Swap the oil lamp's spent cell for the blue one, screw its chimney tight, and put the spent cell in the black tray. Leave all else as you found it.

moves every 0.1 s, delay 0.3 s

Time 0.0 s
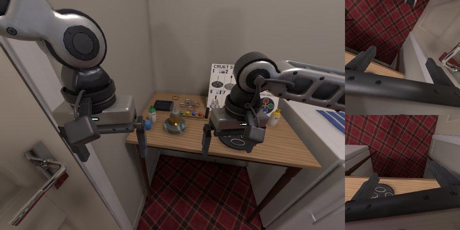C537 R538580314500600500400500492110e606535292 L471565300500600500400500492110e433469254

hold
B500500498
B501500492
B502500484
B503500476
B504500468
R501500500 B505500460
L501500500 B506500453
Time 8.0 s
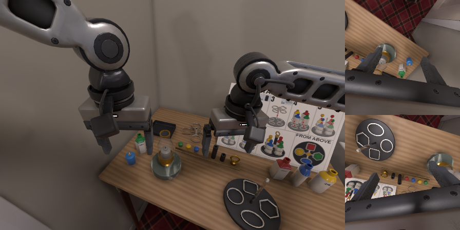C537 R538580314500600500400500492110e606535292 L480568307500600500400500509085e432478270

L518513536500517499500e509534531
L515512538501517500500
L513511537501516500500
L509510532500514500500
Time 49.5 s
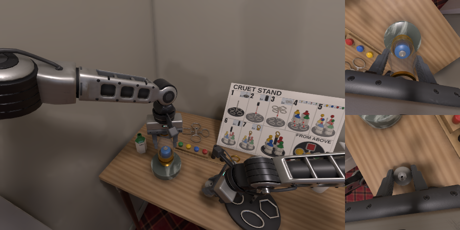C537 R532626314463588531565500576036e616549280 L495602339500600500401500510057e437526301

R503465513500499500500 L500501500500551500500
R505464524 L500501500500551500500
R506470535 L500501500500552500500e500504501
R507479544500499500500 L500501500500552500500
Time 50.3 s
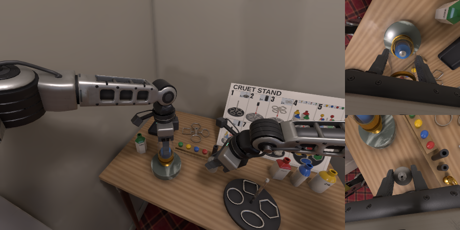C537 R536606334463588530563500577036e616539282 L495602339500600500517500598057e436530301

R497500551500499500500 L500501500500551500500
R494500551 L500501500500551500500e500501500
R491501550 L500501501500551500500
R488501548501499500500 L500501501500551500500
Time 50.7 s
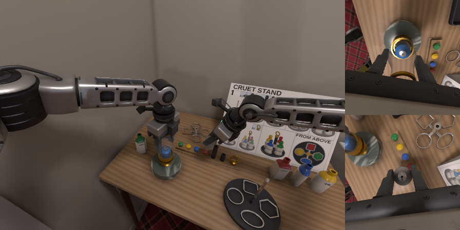C537 R536604354463588529563500578036e607538292 L495602339500600500575500566057e435532301

R486502541 L500501501500551500500
R487502531 L500501501500549500500e500502500
R492501517 L500501501500536500500
R498501506 L500501501500520500500
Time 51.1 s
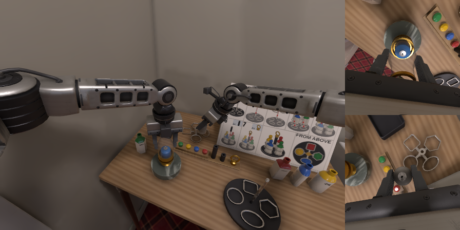C537 R531604377462588529561501579036e592542303 L495602339500600500599500486057e435534301

L500501501500509500500
hold
hold
hold
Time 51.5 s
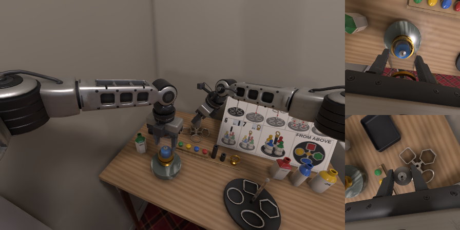C537 R529604382462588529561500579036e586543305 L495602339500600500587500451057e435534302

hold
L500501501500492500511
L500501501500482500500
L500501500500467500500e501496500
L500500499500454500500
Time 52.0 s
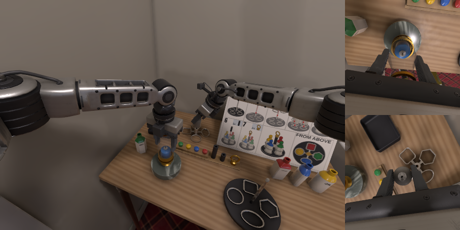C537 R529604382462588529561500579036e587543305 L495602339500600500589500454067e435534302

L500499500500448500500
L500500500500447500500e501496500
L500500500500447500500
L501499500500447500500
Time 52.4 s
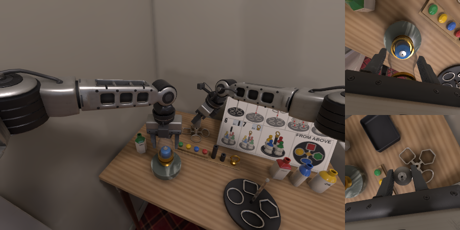C537 R529605382462588529561500579036e587543305 L495602339500600500599500515068e435533301

L500500500500447500500e502495500
L500500500500447500500
L500500500500447500500
L500499500500447500500e502495500
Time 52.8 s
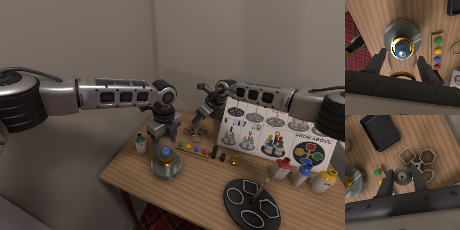C537 R529605381462588529561500579036e587543305 L495602339500600500558500581068e436531301

L500500500500447500500
L500500500500447500500e503494500
L500500500499447500500
L500499500499447500500
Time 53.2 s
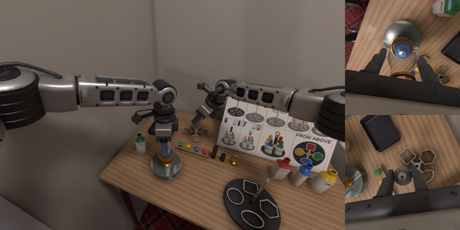C537 R529605382462588529561500579036e587543305 L495602339500600500473500596068e436529301

L500500500500447500500e502493499
L500500500500447500500
L500500500500447500500
L500500500500447500500e502494499
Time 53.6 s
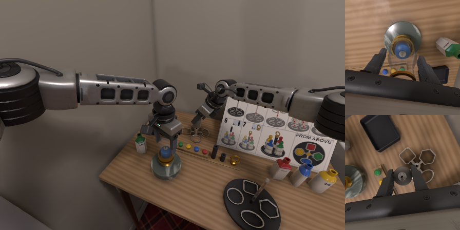C537 R529605381462588529561500579036e587543305 L495602339500600500417500556068e437527301

L500500500500447500500
L500500500500447500500e504492499
L500500500500447500500
L500499500500450500500
